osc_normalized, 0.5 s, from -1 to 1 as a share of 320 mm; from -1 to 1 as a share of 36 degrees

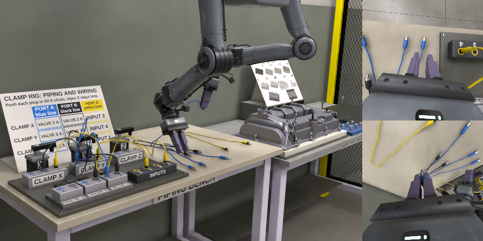R 244 -69 193, 16 19 -97, -76 64 0, 12. L 162 180 65, -56 14 -82, 25 97 0, 20. Base. Camera -797 1415 537, 60 -77 -22, -78 -62 2

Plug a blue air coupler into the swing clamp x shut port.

[0.000, 0.000, 0.000, 0.000, 0.000, 0.000, 1.00, -0.002, 0.002, -0.014, 0.015, 0.032, 0.005, 0.57, 0.000, 0.000, 0.000]
